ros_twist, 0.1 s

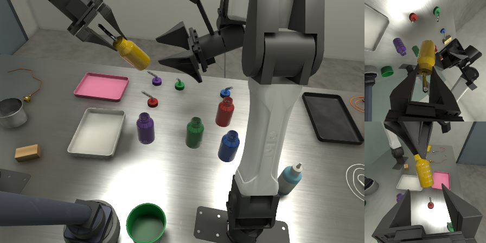R 375 -57 210, -22 89 -40, 94 31 17, 75. L 342 38 235, 4 -70 -71, 57 -57 59, 31. Camera -131 -181 527, 66 8 -74, 17 -98 4

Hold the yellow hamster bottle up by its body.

right_twist: {linear: {x: -0.015, y: 0.125, z: -0.074}, angular: {x: 0.10, y: -0.04, z: 0.09}}
right_gripper: {position: 0.075}
left_twist: {linear: {x: 0.000, y: 0.000, z: 0.000}, angular: {x: 0.00, y: 0.00, z: 0.00}}
left_gripper: {position: 0.026}
